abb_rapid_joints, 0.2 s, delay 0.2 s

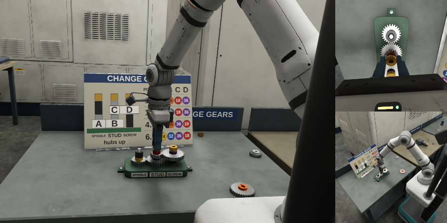R joints -29 35 108 0 37 -67, 510 248 953, 0 0 -100, 100 9 0, 26. Torso joints 572. Base. Camera -316 355 1306, 95 -16 -28, -15 -99 6
MoveAbsJ [-28.8,35.0,107.7,0.2,37.5,-66.7], vmax, fine, tool0;
g_MoveTo 26.1;
Set_torso [571.8];
Set_base [0.0,0.0,0.0];

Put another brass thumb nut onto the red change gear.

MoveAbsJ [-28.7,35.3,107.4,0.5,37.8,-12.9], vmax, fine, tool0;
g_MoveTo 16.6;
Set_base [0.1,0.0,0.0];
